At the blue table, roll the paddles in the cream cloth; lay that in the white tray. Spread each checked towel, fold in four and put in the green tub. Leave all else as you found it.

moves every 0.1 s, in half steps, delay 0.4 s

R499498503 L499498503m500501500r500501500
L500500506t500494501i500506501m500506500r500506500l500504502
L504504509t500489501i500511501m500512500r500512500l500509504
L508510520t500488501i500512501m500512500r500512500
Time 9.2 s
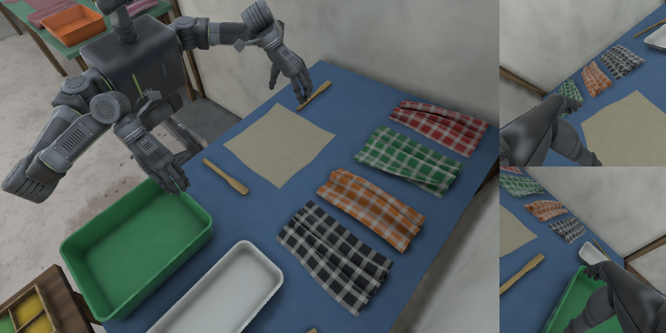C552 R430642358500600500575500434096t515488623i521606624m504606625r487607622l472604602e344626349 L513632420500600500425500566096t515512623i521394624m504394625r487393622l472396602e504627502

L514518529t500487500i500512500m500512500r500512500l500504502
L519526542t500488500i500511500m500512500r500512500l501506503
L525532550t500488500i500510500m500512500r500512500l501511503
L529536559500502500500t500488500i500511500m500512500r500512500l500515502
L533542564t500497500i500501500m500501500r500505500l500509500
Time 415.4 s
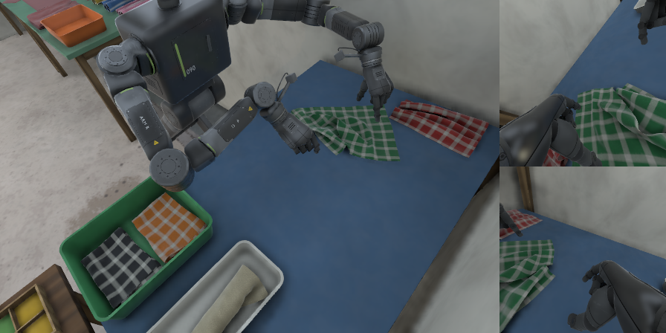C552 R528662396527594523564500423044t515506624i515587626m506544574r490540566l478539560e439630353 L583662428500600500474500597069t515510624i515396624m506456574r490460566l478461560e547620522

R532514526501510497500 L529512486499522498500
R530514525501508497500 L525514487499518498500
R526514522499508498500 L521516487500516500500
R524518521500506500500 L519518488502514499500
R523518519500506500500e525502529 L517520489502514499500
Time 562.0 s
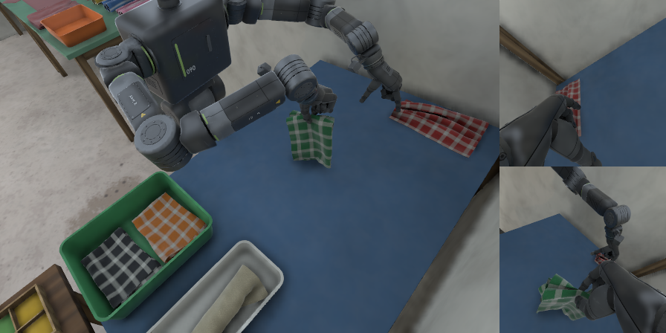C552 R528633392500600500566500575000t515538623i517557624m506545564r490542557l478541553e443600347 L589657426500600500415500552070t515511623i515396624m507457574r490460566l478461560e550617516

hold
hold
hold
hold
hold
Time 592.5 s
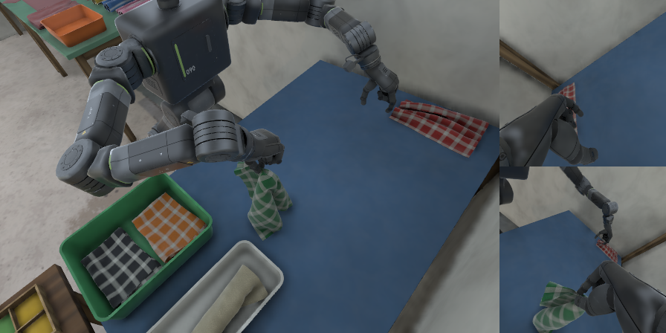C552 R492625347500600500566500575000t515537625i517552626m506545564r490543557l478541552e406601334 L584656424500600500422500562038t515492624i515420625m507457574r490460566l478461560e550618516

L450496473498538501500t500498500i500501500m500500501r500500501
L450494473498538501500t500498500i500497500l500500501
L448496474500538500500i500498500
L447496472500538500500t500499500e505496485
L450496473500536500500
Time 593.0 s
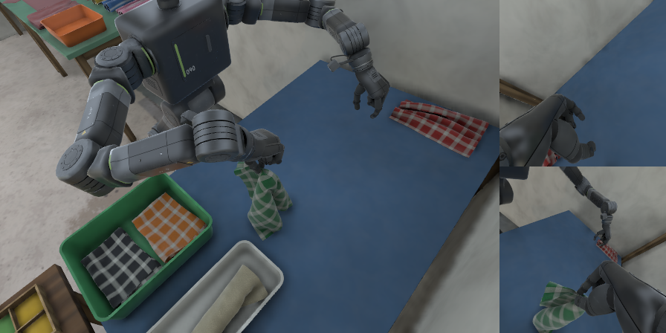C552 R492625347500600500566500575000t515537625i517552626m506545564r490543557l478541552e406601334 L572656417500600500446500584028t515484624i515425625m507457574r490460566l479461559e550618515

L453496474500532500500
L453498474500532500500
L452500472500532500500
L449500471498534501500
L445500471500536500500
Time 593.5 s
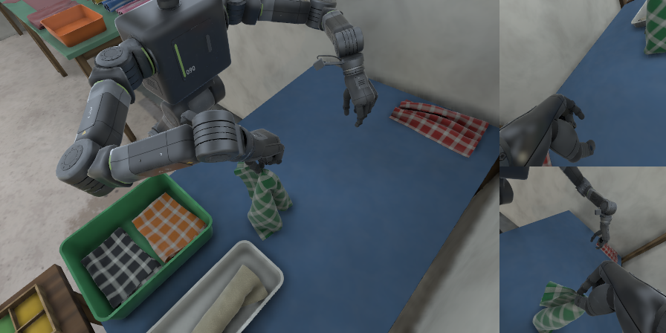C552 R492625347500600500566500575000t515537625i517552626m506545564r490543557l478541552e406601334 L561655411500600500471500596028t515483624i515424625m506457574r490460566l479461560e551618511

L441502468500538500500
L441502466500538500500
L441504466500538500500
L441504468500538500500
L444504469500536500500
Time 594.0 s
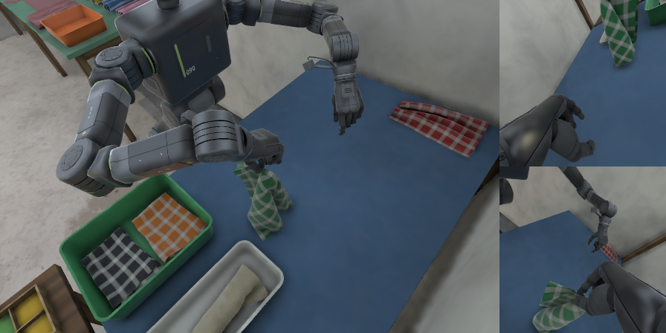C552 R492625347500600500566500575000t515537625i517552626m506545564r490543557l478541552e406601334 L549656404501600500500500600028t515483624i515424625m506457574r490460566l479461560e551620504

L449502471498532501500
L458502476498526501500
L464502480501522502500
L473502487500516500500
L482500492500510500500
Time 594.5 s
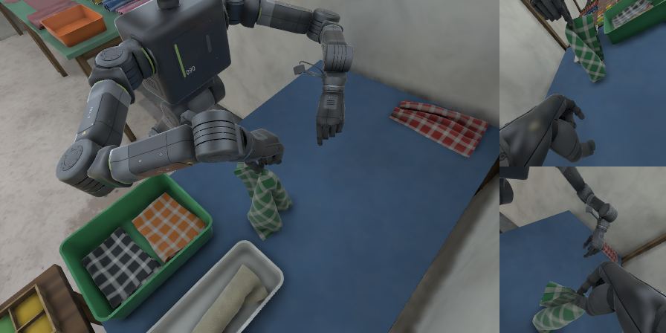C552 R492625347500600500566500575000t515537625i517552626m506545564r490543557l478541552e406601334 L535657396501600500531500595028t515483624i515424625m506457574r490460566l479461560e550622493

hold
L496498502
hold
hold
hold
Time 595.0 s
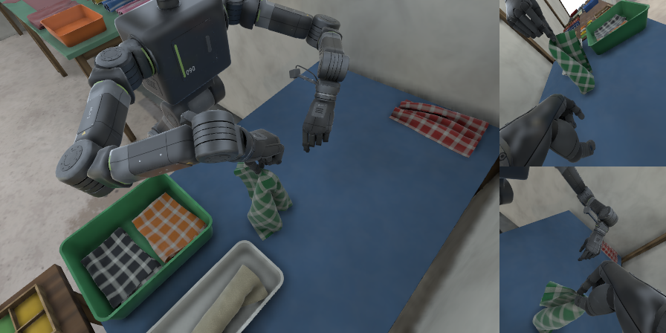C552 R492625347500600500566500575000t515537625i517552626m506545564r490543557l478541552e406601334 L528658392500600500544500590028t515483624i515424625m506457574r490460566l479461560e549623488

hold
L501498502
L502498504
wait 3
R502488504 L503498503
R507478506 L509496505
R512462508 L519494509500496500500
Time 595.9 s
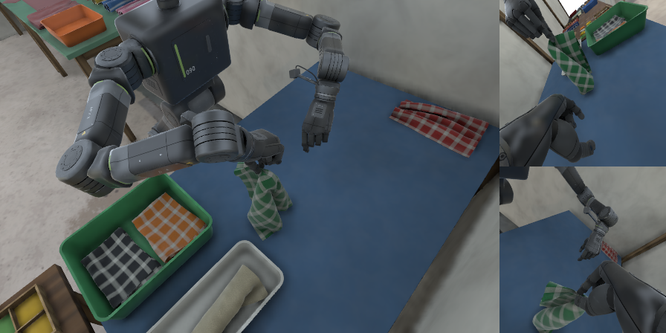C552 R492625347500600500566500575000t515537625i517552626m506545564r490543557l478541552e406601334 L528658392500600500544500590028t515483624i515424625m506457574r490460566l479461560e549623488

R516452508 L527494513500494500500
R522442511 L535494516500492500500
R525444513 L539494516500492500500e506488519
R527452513 L539494516500492500500
R529464512 L539494516500492500500
R532476515 L539496516500492500500
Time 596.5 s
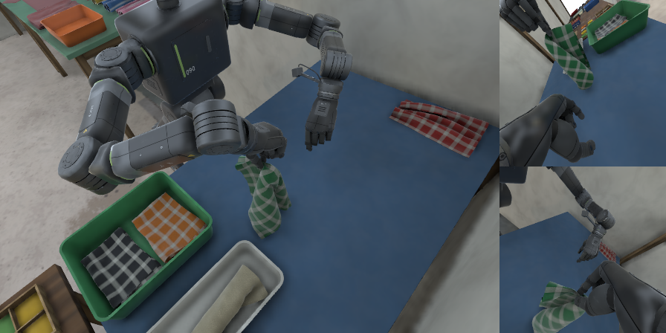C552 R495618348500600500566500575000t515537625i517552626m506545564r490543557l478541552e411597335 L532657393500600500542500591028t515483624i515424625m506457574r490460566l479461560e550623490

R537486517e537484511 L541498516500492500500
R545492520e540486514 L543498515500492500500
R553494524e548486517 L545498516500492500500
R559494528 L548498517499494498500
R562494529 L551498518499492498500
